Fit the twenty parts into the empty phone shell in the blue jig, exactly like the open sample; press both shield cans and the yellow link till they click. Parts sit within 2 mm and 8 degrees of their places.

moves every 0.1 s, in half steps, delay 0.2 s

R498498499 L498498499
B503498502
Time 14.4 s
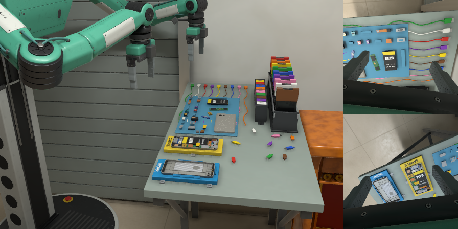C525 R476604551500600500542500591110e419564477 L525614656500600500542500591110e454582712

B509492506
B518483512
B528475518
B536469523
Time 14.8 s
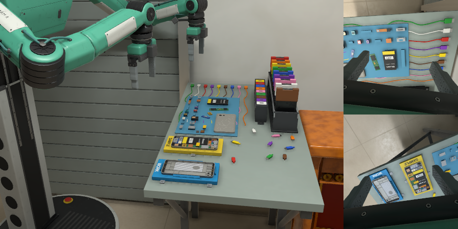C525 R477603550500600500541500591110e421564476 L525614656500600500541500591110e454582710

B542464527
L498498500 B547459530
B549457532
B550458532
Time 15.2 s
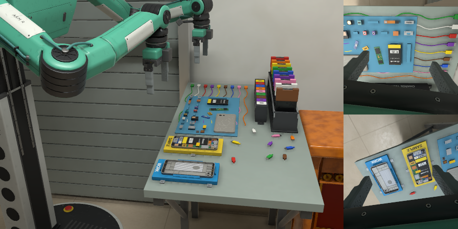C525 R490604538500600500534500594110e437564462 L530614647500600500534500594110e455582699

B548459531
B545461529
B540465526
B533471521
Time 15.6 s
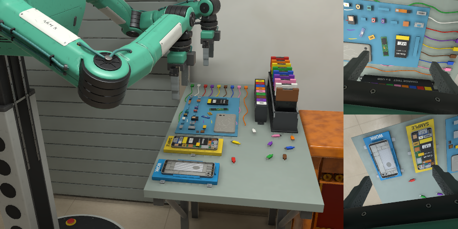C525 R508604526500600500525500597110e462564446 L537614638500600500525500597110e457582683

B525478516
B516486510
B507494505
hold
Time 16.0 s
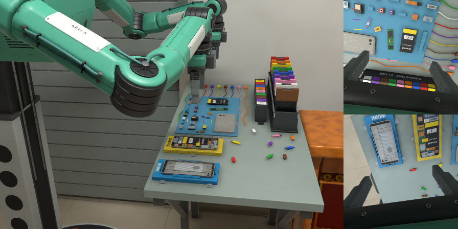C525 R519604518500600500520500598110e480564435 L542614632500600500519500598110e459582671

hold
hold
hold
hold
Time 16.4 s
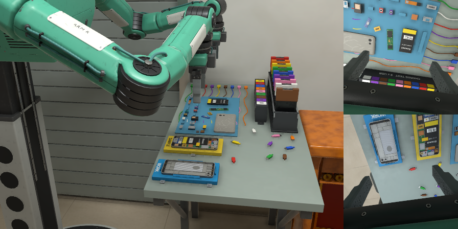C525 R519604519500600500519500598110e482564434 L541614633500600500519500598110e459582670

hold
hold
hold
hold
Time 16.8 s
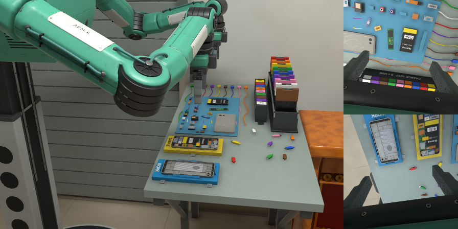C525 R520604518500600500519500598110e482564434 L542614632500600500519500598110e460582670

Re502502502 L498496498e506506498
Re504506502 Le508510498
R498496498e506512502 Le510516498
Re508514502 Le512520500
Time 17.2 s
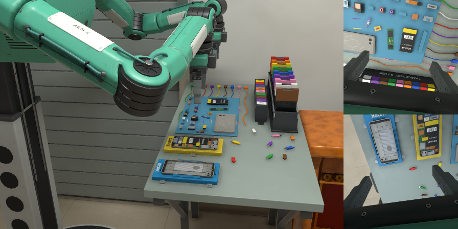C525 R520604519500600500519500598110e482564434 L542614633500600500519500598110e460583670

R498496498e508518502 Le514524500
Re508520502 Le516526500
Re510520502 Le516528500
Re510520504 Le518530498
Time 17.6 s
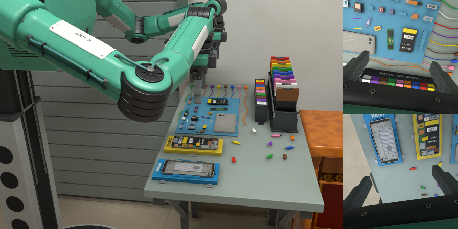C525 R520604519500600500519500598110e484567434 L542614633500600500519500598110e461587670

Re510522504 L498496498e518530498
R498498498e510522504 Le520528498
Re510522504 Le518522504
Re510522504 Le516512512
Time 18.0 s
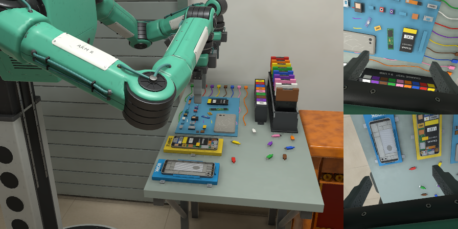C525 R520604519500600500519500598110e486572434 L542613633500600500519500598110e464593671

Re510518506 Le516504514
R498500498e508516504 L498498498e514502512
Re506514504 Le510502508
Re504510504 Le508504504
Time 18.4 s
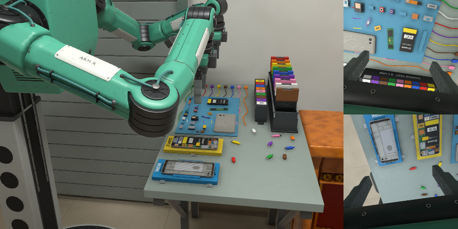C525 R520604518500600500519500598110e487576435 L542613633500600500519500598110e467596673

R496500500
hold
R496500498
hold
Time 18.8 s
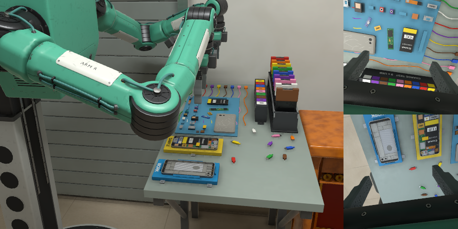C525 R520604519500600500519500598110e488578435 L542613633500600500519500598110e468596675

hold
hold
R492502488e498488484
R486506474e492474464
R474510454e483460444
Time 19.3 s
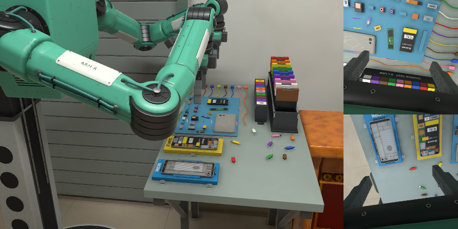C525 R520604518500600500519500598110e488578435 L542614633500600500519500598110e468596675

R465516436e469452424
R459520422e455458412
R455522416
R453524414
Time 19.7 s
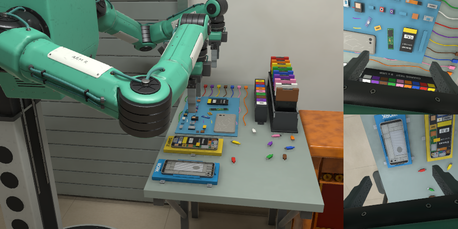C525 R514607508501600500519500598110e484570423 L542613632500600500519500598110e468596675

R453526414
R455524412
R455524412
R453524412
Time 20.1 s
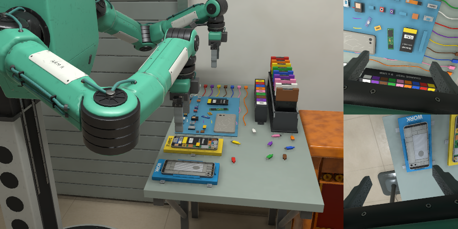C525 R505612489501600501519499598110e471569406 L542614632500600500519500598110e468596675

R453524412
R455524414
R455522414
R455522414
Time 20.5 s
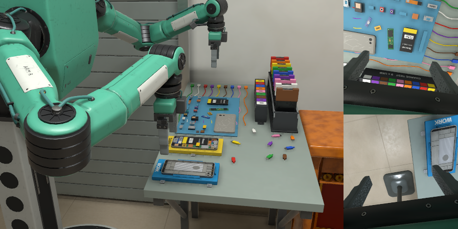C525 R496618470501600501519499598110e451570391 L542613632500600500519500598110e468596675

R455524414
R455524414
R455524416
R457522422
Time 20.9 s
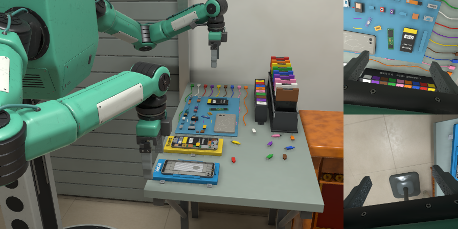C525 R486623452501600500519499598110e429567380 L542613632500600500519500598110e468596675

R463520432
R472514450
R482508468
R492502486
